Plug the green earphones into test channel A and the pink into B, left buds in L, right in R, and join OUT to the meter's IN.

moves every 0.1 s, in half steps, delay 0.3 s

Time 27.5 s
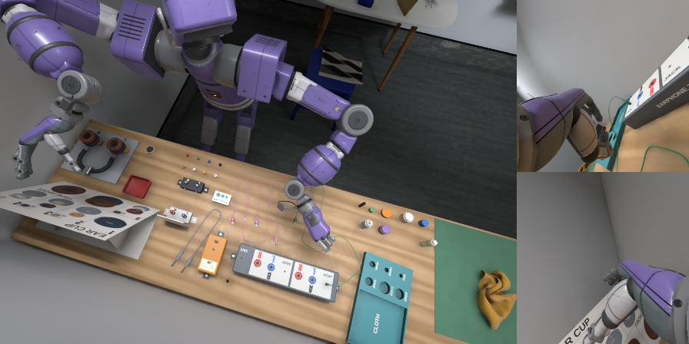C568 R382643304507563423403488481096t515488623i521606624m504606625r487607622e362592402 L575715273558571460484557580011t518471606i518434608m506457574r490460566e586654359

L507504535492478531500
L505506535492478531500
L507506535491476533500
L507508535491476533500
L508508533492478531500
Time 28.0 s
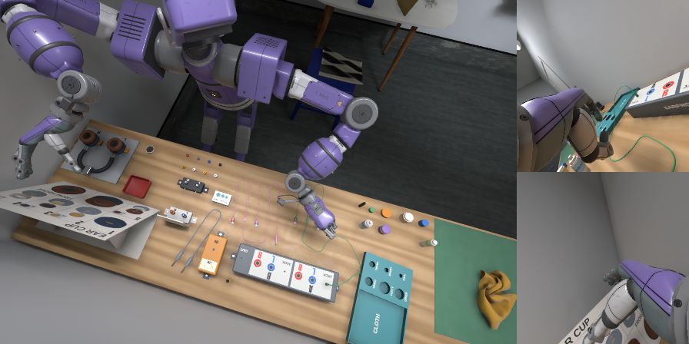C568 R382643304507563423403488481096t515488623i521606624m504606625r487607622e362592402 L576716282543582464454555569011t518471606i518434608m506457574r490460566e588649361

L507510535492478531500
L507512535492478531500
L508514533492478531500
L508518533491478533500
L507520531490478530500
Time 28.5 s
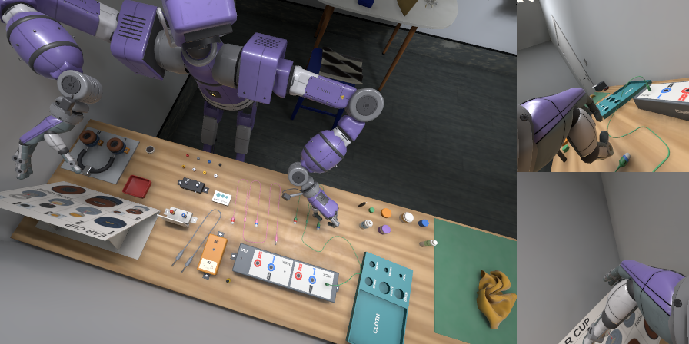C568 R382643304507563423403488481096t515488623i521606624m504606625r487607622e362592402 L577719291526589463427543553011t518471606i518434608m506457574r490460566e589642364

L508522529490478530500
L504524521492478531500
L504526517492478531500
L503526508492480531500
L503524503491482527500
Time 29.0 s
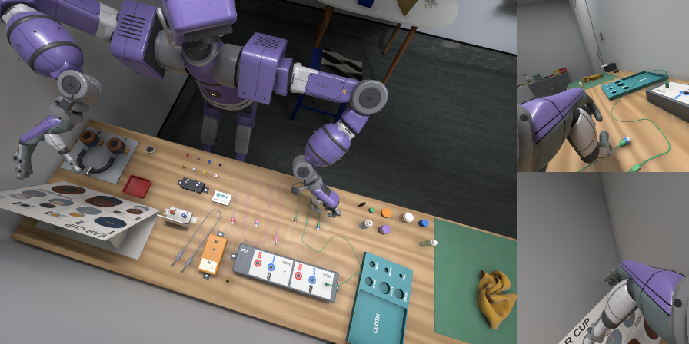C568 R382643304507563423403488481096t515488623i521606624m504606625r487607622e362592402 L578723299508591459409524534011t518471606i518434608m506457574r490460566e590637367

L500516500495488517500
L498512499498494510500
hold
L500504500499498502500
hold
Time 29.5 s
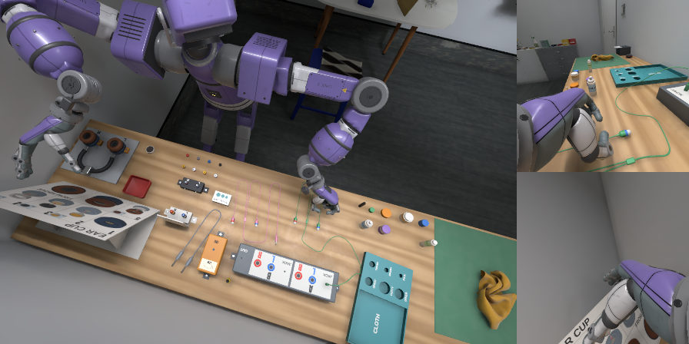C568 R382643304507563423403488481096t515488623i521606624m504606625r487607622e362592402 L578729301494588452401502517011t518471606i518434608m506457574r490460566e590636367

hold
hold
L499502491500502500500
L497508481500504500500
L497518471500506500500
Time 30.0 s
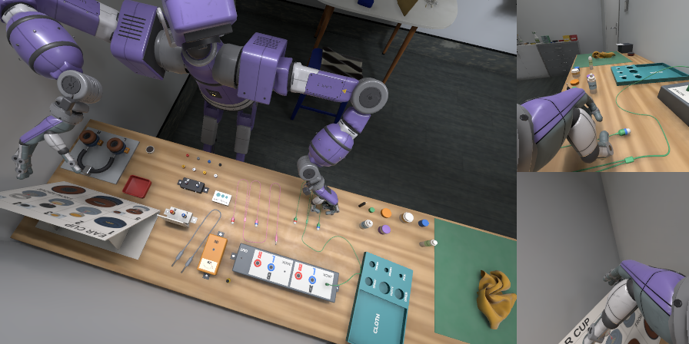C568 R382643304507563423403488481096t515488623i521606624m504606625r487607622e362592402 L578730301493587452401500515011t518471606i518434608m506457574r490460566e590636367

L495526464500508500500
L495534465500508500500
L497536471500508500500
L499534482
L500526489t500497500i500503500
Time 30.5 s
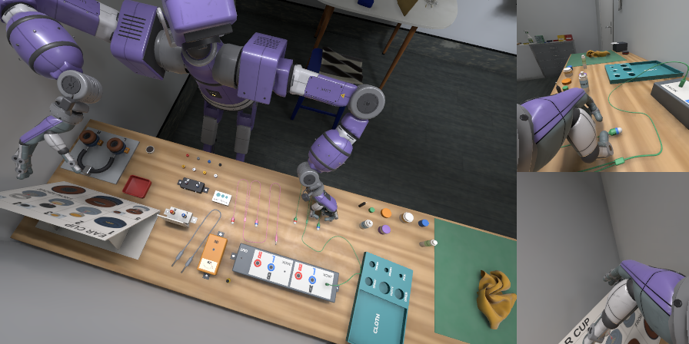C568 R382643304507563423403488481096t515488623i521606624m504606625r487607622e362592402 L577734294490587452402500520011t518471606i518434608m506457574r490460566e590641365

L500518496t500495500i500505500
hold
Li501505500
Li501505500
Lt500499500i501505500
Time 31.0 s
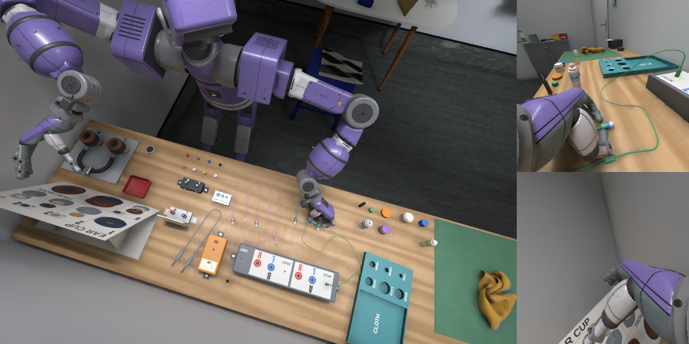C568 R382643304507563423403488481096t515488623i521606624m504606625r487607622e363592402 L577741291489587453403500523006t518468606i518438608m506457574r490460566e589648363

L500502500t500500499i500501500
Lt500498498i500502498m500500499r500500499
Lt501495497i501505496m500500497r500500497
L500500500i501505497
Lt501495498i501506498m500500497r500500497
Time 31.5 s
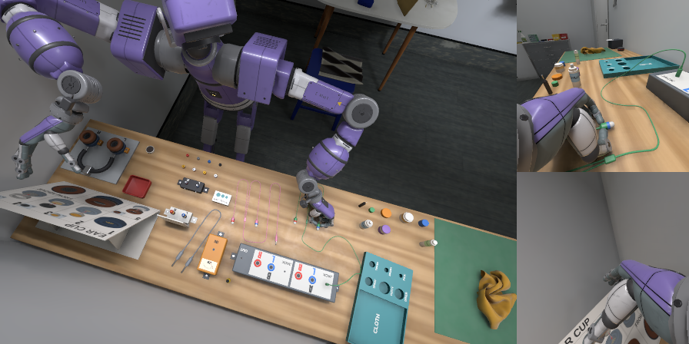C568 R382643304507563423403488481096t515488623i521606624m504606625r487607622e362592402 L577741291489587453403500523003t518467606i519442608m506457574r490460566e589649363

Lm500500497r500500497
Lt500495498m500500497
Lt500494498i501506497m500500497r500500497
Lm500500497r500499497
Li501507497m500500497
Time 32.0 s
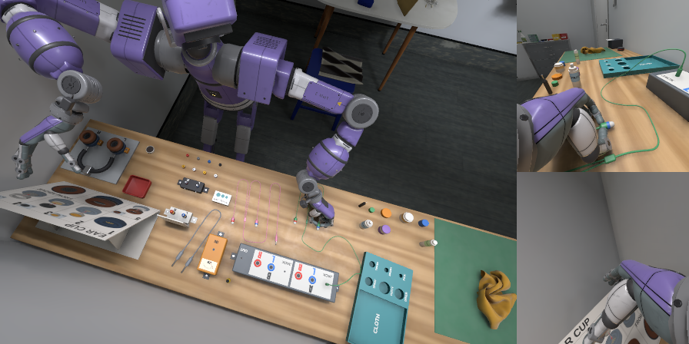C568 R382643304507563423403488481096t515488623i521606624m504606625r487607622e362592402 L577741291489587453403500523001t518466606i519443608m507457569r490460561e588649363

Lt500493497m500500497r500499498
L500496500501502498500t501493497r500499498
L500490500501504496500m500499498
L501480498503510488500r500499499
L499472497504518480500i502507496m500499499r500499499
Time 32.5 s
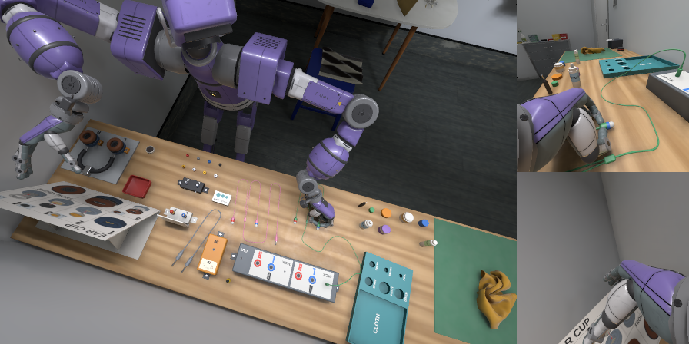C568 R382643304507563423403488481096t515488623i521606624m504606625r487607622e362592402 L577741291489587453403500523001t518466606i519444608m507457565r490459557e588649363

L498466495506522474500
L497462490506526470500t500492496
L497460486506528470500t501492496
L496462483506526470500i500508495
L495462481506526470500
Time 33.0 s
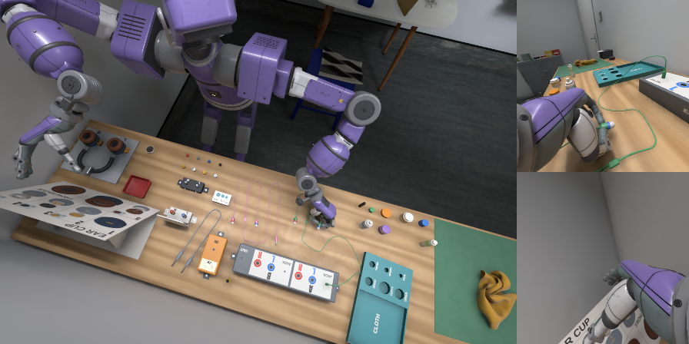C568 R382643304507563423403488481096t515488623i521606624m504606625r487607622e362592402 L577735290497590457408514536001t518466606i520444608m507455563r490457556e589646363

L494464478506526470500
L495468476508526471500
L493468474508528471500
L492470471506528470500
L489472468506528470500
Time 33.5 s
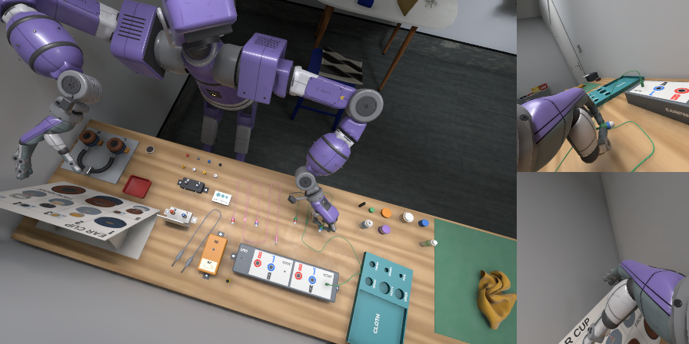C568 R382643304507563423403488481096t515488623i521606624m504606625r487607622e362592402 L576725286511591461425534557001t518466606i519444608m507455563r490457556e589643364

L489478468506526470500
L491478464506526470500
L491480464506526470500
L489482463506526470500
L489484463506526470500
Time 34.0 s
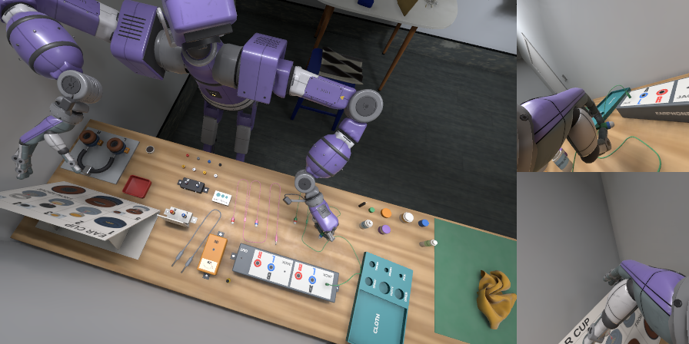C568 R382643304507563423403488481096t515488623i521606624m504606625r487607622e362592402 L575718278527589462452547575001t518466606i519444608m507455563r490457556e589644363

L490486461506526470500
L488490461506528470500
L488490461506528470500
L487492462506526470500
L489494463506526470500
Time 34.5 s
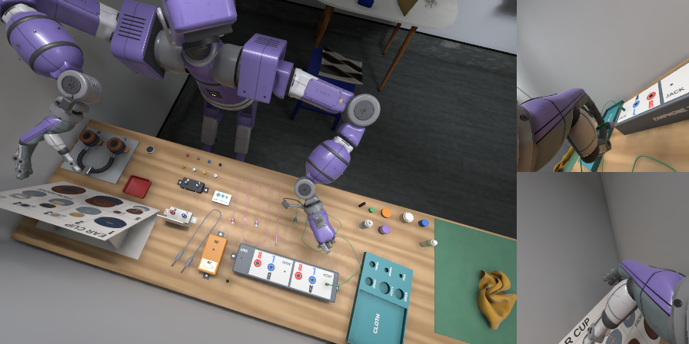C568 R382643304507563423403488481096t515488623i521606624m504606625r487607622e362592402 L573714269540582459481550584001t518466606i519444608m507455563r490457556e588647361

L490498461505526472500
L489498459508526471500
L487502458508528471500e490516483
L488502461506528470500e490512483
L487506462506528470500
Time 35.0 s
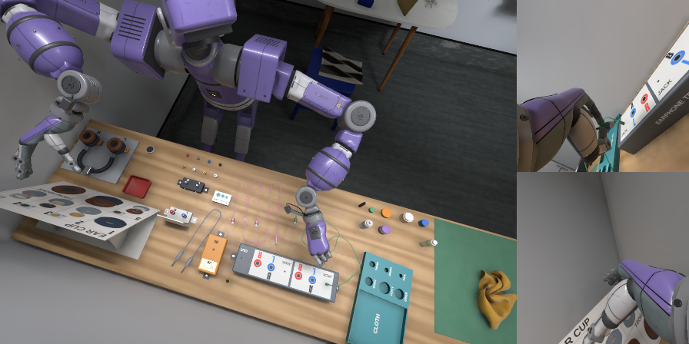C568 R382643304507563423403488481096t515488623i521606624m504606625r487607622e362592402 L570712258551572452518545587001t518466606i519444608m507455563r490457556e587652359

L489510463506526470500
L489514463506526470500
L489516463506528470500
L489520468508528471500
L491522475508526471500
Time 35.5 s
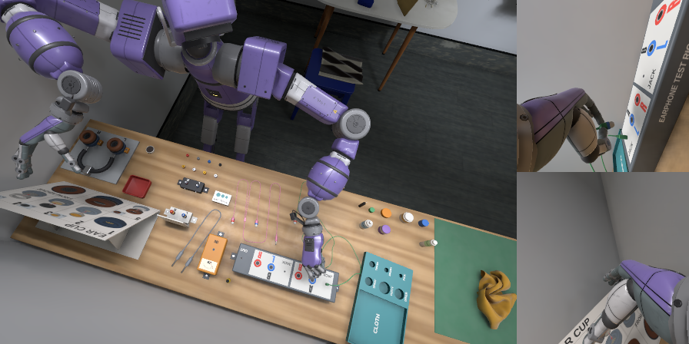C568 R382643304507563423403488481096t515488623i521606624m504606625r487607622e362592402 L567713247557560443549531582001t518466606i519444608m507455563r490457556e584656354

L494524483507524473500
L496522490505522476500
L498516495502516484500
L499512497502508490500
L500508500
